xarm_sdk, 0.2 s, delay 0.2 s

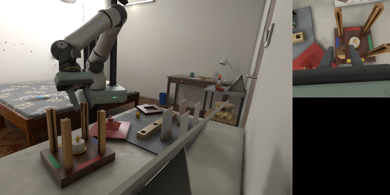R 616 -115 154, 59 25 -77, 40 -92 0, 36. Base. Camera 1138 -149 320, -87 44 -25, 43 90 7
arm.set_servo_cartesian([615.6, -115.1, 153.6, 179.8, -39.7, 23.4])
arm.set_gripper_position(281)
base.move(0.0, 0.0, 0.0)

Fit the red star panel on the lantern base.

arm.set_servo_cartesian([616.8, -91.7, 202.0, 180.1, -40.1, 27.6])
base.move(0.0, 0.1, 0.0)
